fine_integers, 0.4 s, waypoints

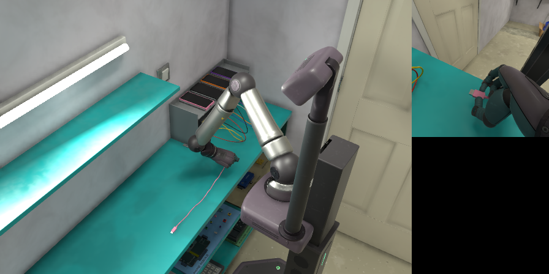R 413 -168 853, 16 -52 -84, -96 -28 0, 5, tips 19 33 106, 18 59 108, 7 45 63, -11 42 56, -22 42 51. Base. Camera -342 1022 2165, 46 -61 -64, -79 -61 1
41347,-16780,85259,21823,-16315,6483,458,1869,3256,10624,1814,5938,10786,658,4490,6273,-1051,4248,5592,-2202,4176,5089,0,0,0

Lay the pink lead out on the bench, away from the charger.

39236,-29269,92085,25876,-11175,7648,0,1775,3484,10405,1950,5195,10361,659,4441,6310,-1027,4237,5603,-2157,4164,5107,1,-4,2
